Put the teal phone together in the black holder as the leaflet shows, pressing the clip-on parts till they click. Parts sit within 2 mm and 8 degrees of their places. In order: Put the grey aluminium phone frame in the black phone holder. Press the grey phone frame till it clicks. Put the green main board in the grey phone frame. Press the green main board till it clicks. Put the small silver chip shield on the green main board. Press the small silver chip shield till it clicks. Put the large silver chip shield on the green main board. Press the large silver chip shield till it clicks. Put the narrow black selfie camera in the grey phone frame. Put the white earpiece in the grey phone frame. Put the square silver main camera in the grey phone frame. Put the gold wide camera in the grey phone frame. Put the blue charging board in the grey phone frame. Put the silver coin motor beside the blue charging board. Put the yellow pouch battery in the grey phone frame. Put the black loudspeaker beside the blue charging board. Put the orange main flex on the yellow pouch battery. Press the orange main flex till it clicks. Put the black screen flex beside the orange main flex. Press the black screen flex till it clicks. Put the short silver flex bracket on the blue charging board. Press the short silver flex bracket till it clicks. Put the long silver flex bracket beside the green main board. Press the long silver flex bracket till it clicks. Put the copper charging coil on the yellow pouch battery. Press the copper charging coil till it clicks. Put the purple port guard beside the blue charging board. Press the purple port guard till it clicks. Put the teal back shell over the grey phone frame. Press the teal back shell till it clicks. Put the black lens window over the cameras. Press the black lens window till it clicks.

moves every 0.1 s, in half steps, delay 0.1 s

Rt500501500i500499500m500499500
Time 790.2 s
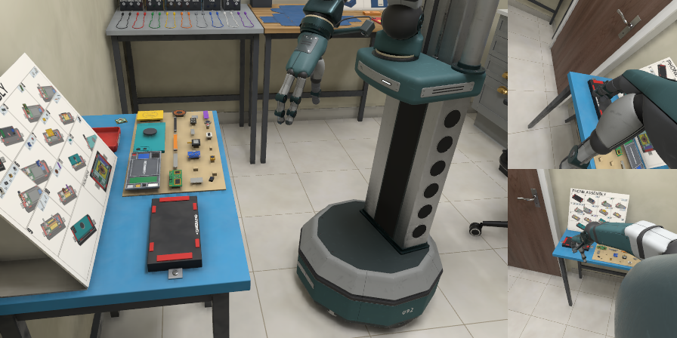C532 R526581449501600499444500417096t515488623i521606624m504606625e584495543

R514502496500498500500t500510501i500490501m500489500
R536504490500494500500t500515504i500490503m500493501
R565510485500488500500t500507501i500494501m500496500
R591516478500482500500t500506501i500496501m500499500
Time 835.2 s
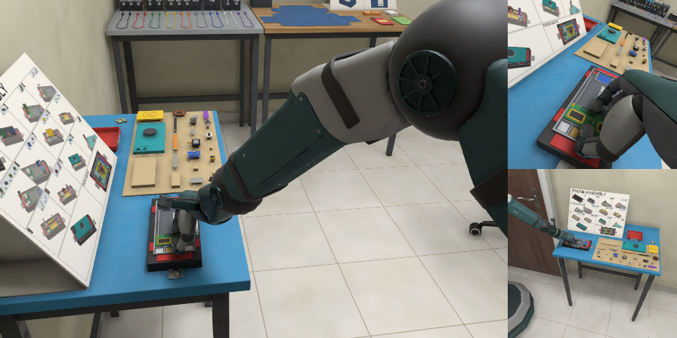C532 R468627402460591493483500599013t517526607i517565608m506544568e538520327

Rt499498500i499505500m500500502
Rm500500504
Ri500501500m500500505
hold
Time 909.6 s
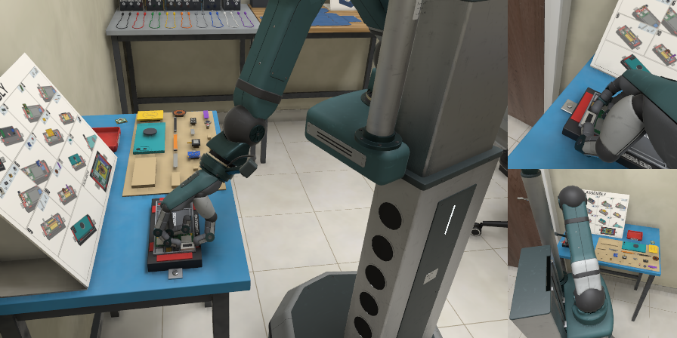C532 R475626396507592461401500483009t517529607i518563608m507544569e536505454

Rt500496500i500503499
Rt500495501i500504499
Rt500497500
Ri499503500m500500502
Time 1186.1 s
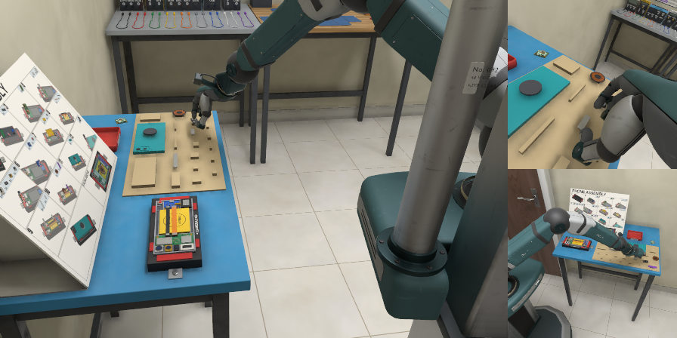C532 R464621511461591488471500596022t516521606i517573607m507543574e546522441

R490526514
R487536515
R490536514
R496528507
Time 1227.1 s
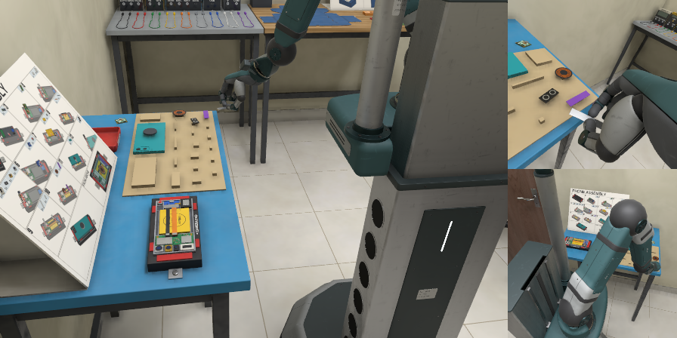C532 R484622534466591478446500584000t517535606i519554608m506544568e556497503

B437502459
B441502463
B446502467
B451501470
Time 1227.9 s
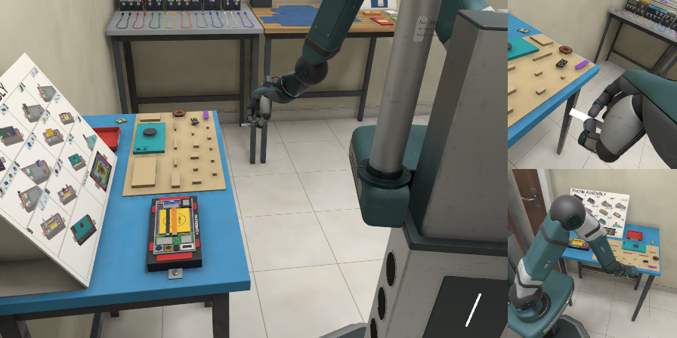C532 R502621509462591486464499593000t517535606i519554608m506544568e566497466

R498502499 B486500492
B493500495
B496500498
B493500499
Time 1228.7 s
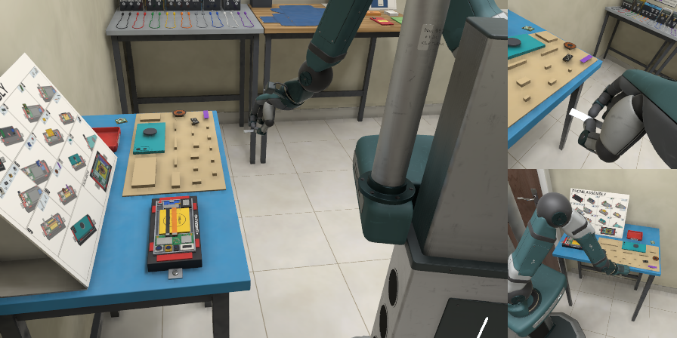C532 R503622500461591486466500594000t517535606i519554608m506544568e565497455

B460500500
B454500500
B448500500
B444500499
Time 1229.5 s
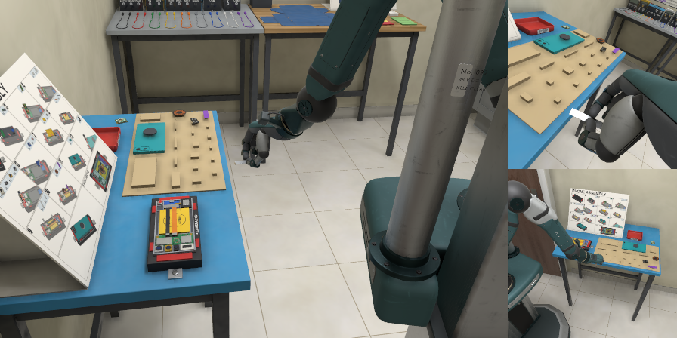C532 R499622459461591487467500594000t517535606i519554608m506544568e561497413

B428500498
B426500499
B425500499
B425500498
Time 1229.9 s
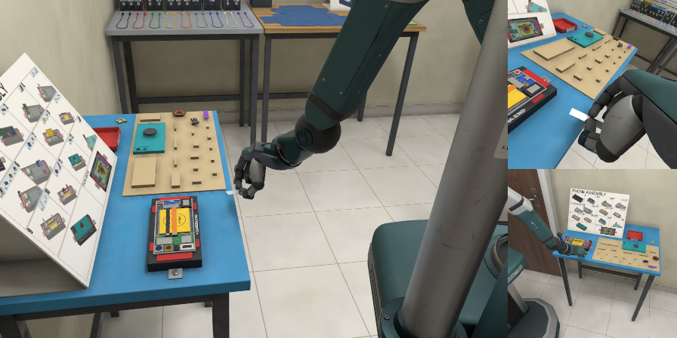C532 R496622429461591487467500594000t517535606i519554608m506544568e558497383

B426500498
B427500498
B428500499
B430500499
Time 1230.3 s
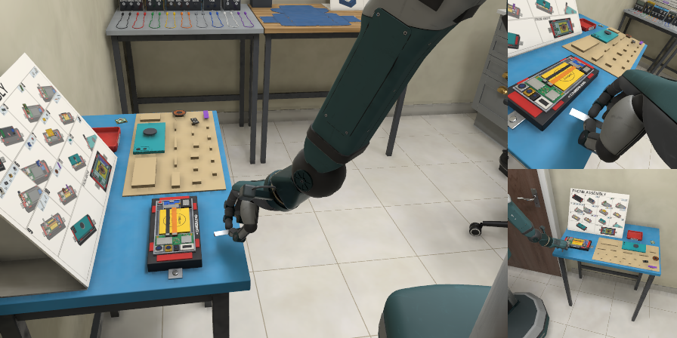C532 R492622398461591487467500595000t517535606i519554608m506544568e555497352

B433500499
B437500498
B441500498
B445500499
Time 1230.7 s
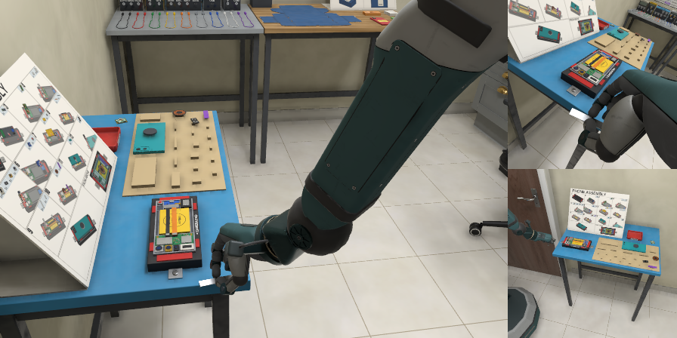C532 R489622370461591487468500595000t517535606i519554608m506544568e551497323

B449500499
B454500499
B461500499
B467500499
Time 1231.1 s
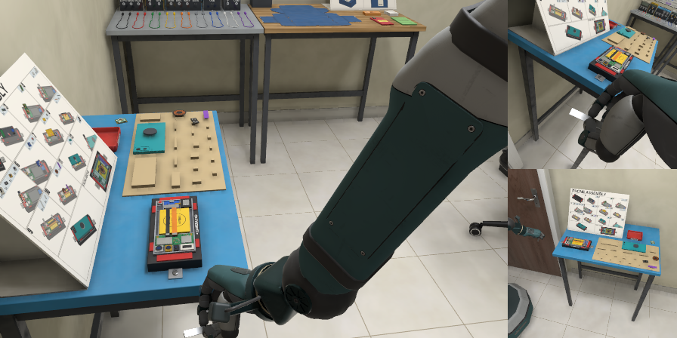C532 R487622348461591487468500595000t517535606i519554608m506544568e549497302

B473500500
B479500500
B486500500
B493500500
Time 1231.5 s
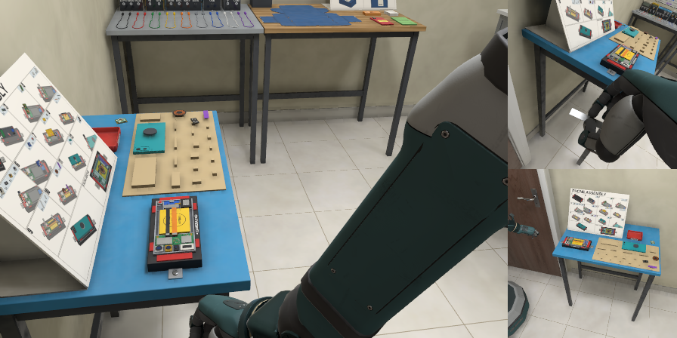C532 R485622336461591487468500595000t517535606i519554608m506544568e547497290

hold
hold
hold
hold
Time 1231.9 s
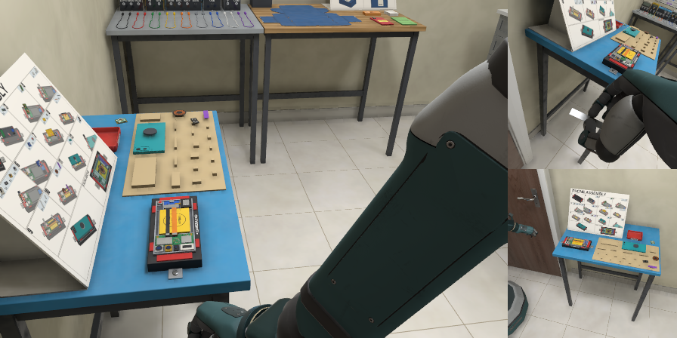C532 R485622335461591487468500595000t517535606i519554608m506544568e547497288

R496500520500502500500
R489500543500506500500
R484500566500508500500
R480500586500510500500
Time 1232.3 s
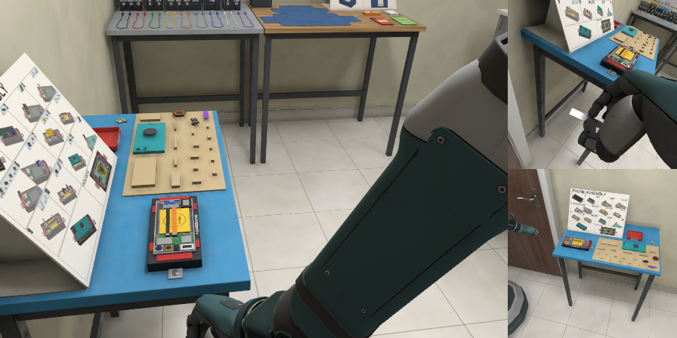C532 R484622339461591488470500595000t517535606i519554608m506544568e547498290

R475498601500510500500
R474498609500510500500
R474498611502510501500
R476500612502510501500
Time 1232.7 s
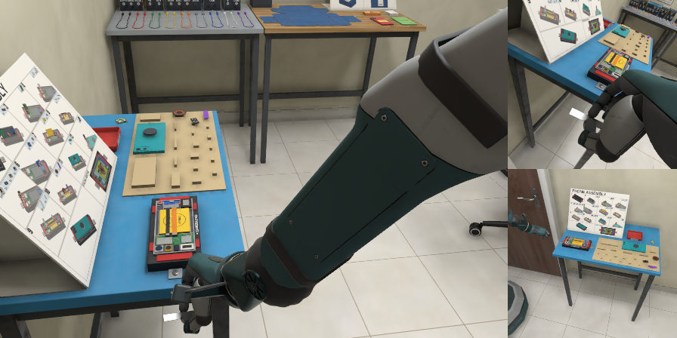C532 R479621359461591490477500597000t517535606i519554608m506544568e544504298

R475500614502510501500
R475498614502510501500
R476498612500508500500
R477498608502508501500
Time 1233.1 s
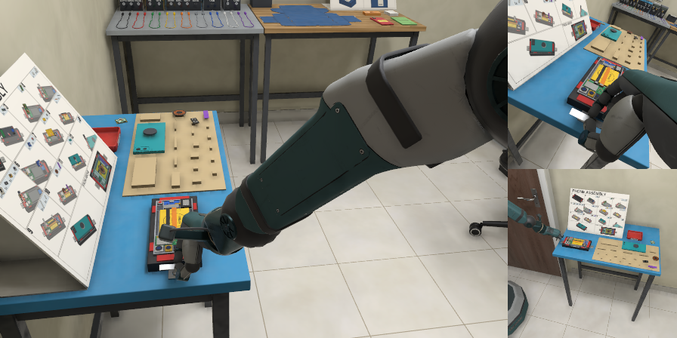C532 R473621383460591493483500599000t517535606i519554608m506544568e541514308

R480500590502506501500
R485500569502504501500
R493498537
R500500515
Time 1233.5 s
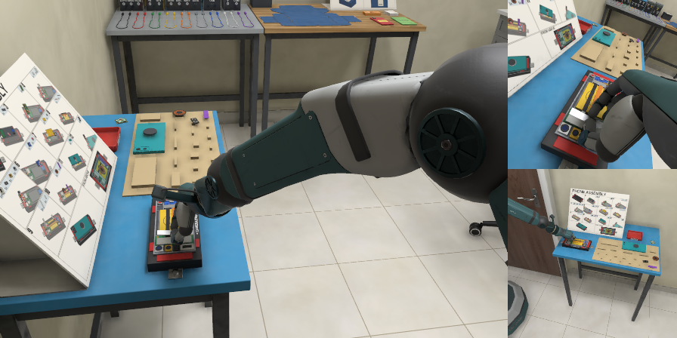C532 R468621401460591495487500599000t517535606i519554608m506544568e539526316

hold
hold
hold
hold
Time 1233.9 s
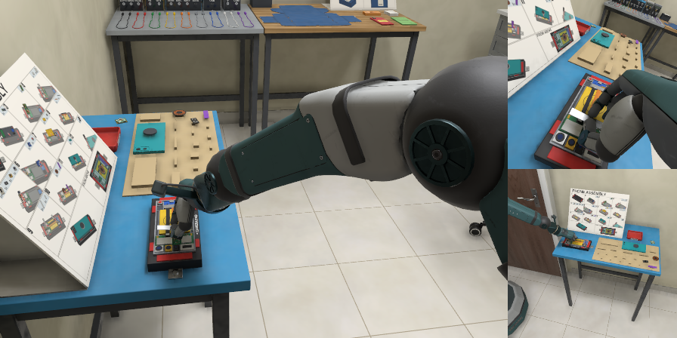C532 R468621403460591495488500599000t517535606i519554608m506544568e539528317

hold
R501500498
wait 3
R496504505499502502500
R493508510497504503500
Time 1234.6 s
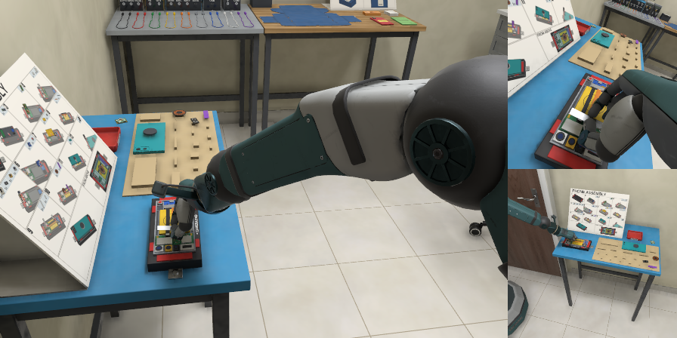C532 R468621403460591495488500599000t517535606i519554608m506544568e539528317

R495512509497504503500
R499508504
hold
hold
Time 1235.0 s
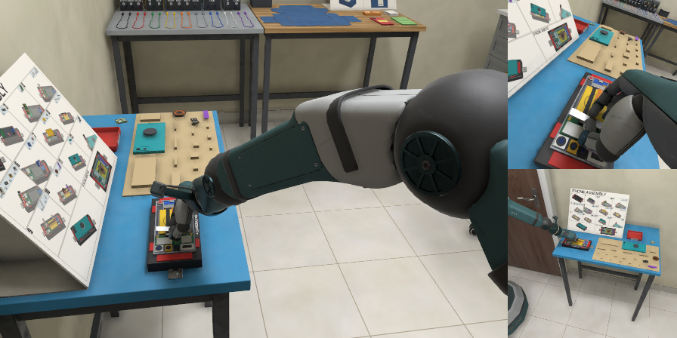C532 R467623405458591495490501600000t517535606i519554608m506544568e538530318

hold
R500508500
R500514500
hold
hold
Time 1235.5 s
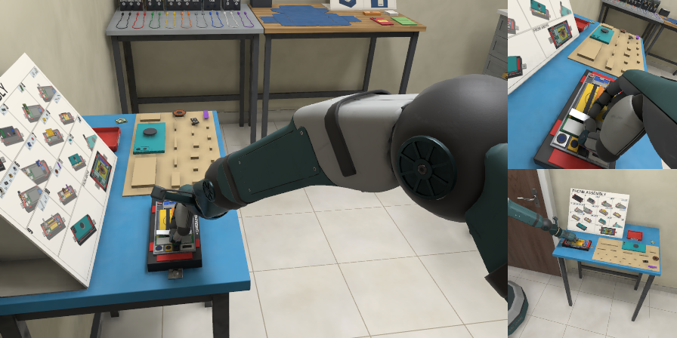C532 R467625404458591495490501600000t517535606i519554608m506544568e538531318

hold
hold
Rt501502499i500499499
Rt500501500i500499500
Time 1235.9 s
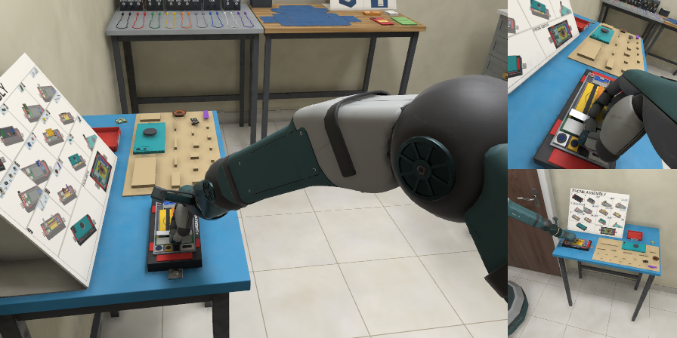C532 R467625404458591495490501600000t517535606i519554608m506544568e538531318

Rt500499500i500501500
Rt500496500i500503500
Rt500494500i499506500
Rt500497500i499508500m500500502
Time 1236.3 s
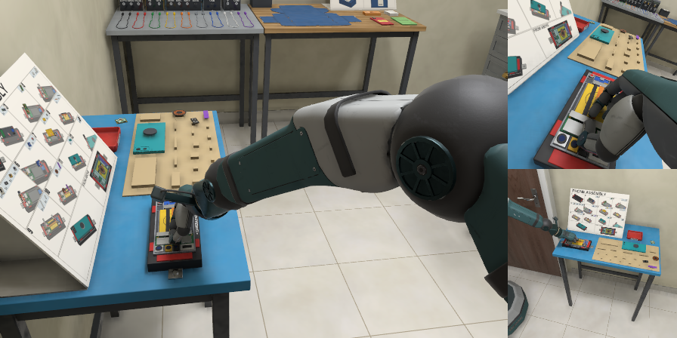C532 R467625405458591495490501600003t517532606i519556608m506544568e538531318

Rm500499503
Rm500500505
Rm500500502
Rm500500502
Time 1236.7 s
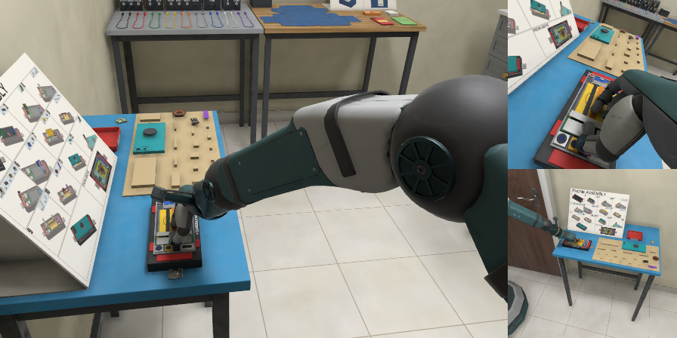C532 R467625405458591495490501600008t517530606i518563608m506543572e538531318

Rm500500502
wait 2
R500498500501496496500
R500494500502490492500
R497488501507482485500
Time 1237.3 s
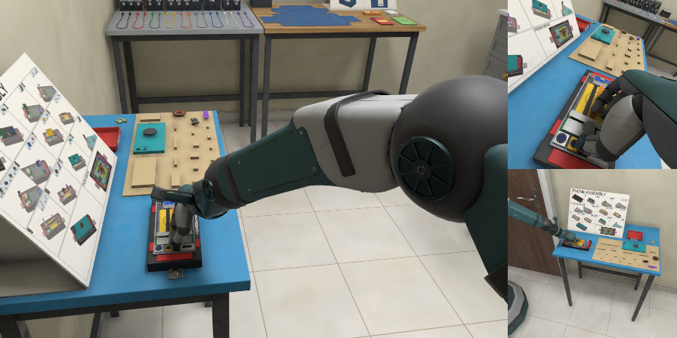C532 R467625405460591495488500599008t517530606i518563608m506543574e538531318

R497484501508474480500
R498482499510468474500
R501480498511464472500
R503480497511462470500
